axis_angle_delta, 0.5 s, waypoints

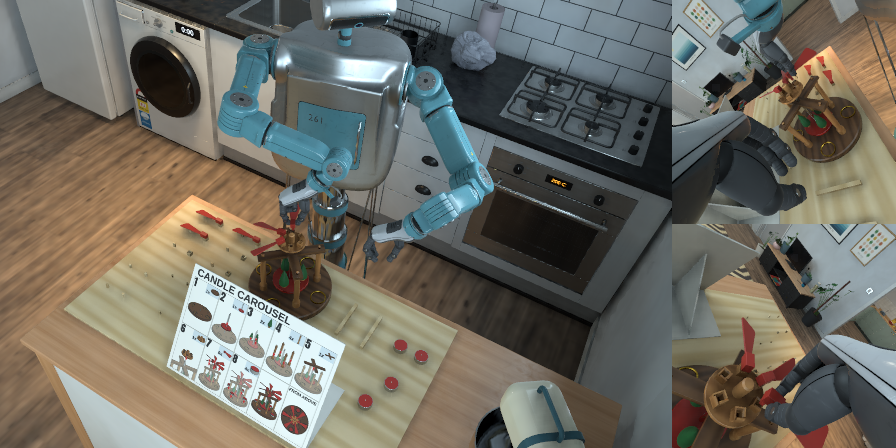R 402 -21 1152, 0 0 -100, 24 -97 0, 1, tips 15 35 124, 16 59 126, 7 45 62. L 479 237 1180, 0 0 -100, -10 100 0, 21, tips 16 -29 125, 24 -64 125, 7 -65 126. Base. Camera 1481 278 2264, -70 -12 -70, -24 97 8

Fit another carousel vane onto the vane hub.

right position: 0.0 -0.1 -0.6; rotation: -0.96 0.22 -0.18 3.0; gripper: 0.0; thumb: 0.1 0.8 -0.2; index: 0.1 -0.8 -0.2; middle: 0.0 0.0 0.0
left position: 0.0 0.0 0.0; rotation: -0.42 0.03 -0.91 0.6; gripper: 2.1; thumb: 0.0 0.1 0.0; index: 0.0 0.0 0.0; middle: 0.0 0.0 0.0
base: -0.1 0.0 0.0
